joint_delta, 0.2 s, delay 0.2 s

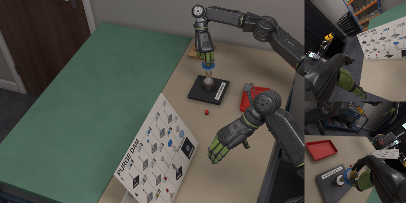R joints 125 68 -123 42 135 -112 -105, 395 -562 192, 1 1 -100, 8 100 1, 25, tips 14 29 124, 24 68 126, 5 70 126, -10 42 56, -22 42 51. L joints 114 22 -70 81 -104 103 -124, 527 76 364, 0 0 -100, -100 0 0, 96, tips 15 12 123, 21 -106 124, 4 -106 125, -13 -107 122, -28 -104 102. Torso joints 397. Base. Camera 838 887 1459, -8 -71 -70, -97 21 -10

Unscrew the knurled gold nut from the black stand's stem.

R483484504477500472458485t502517495i499491498m500490496r500499501l500500500 L501500500501501501501500 B500500500
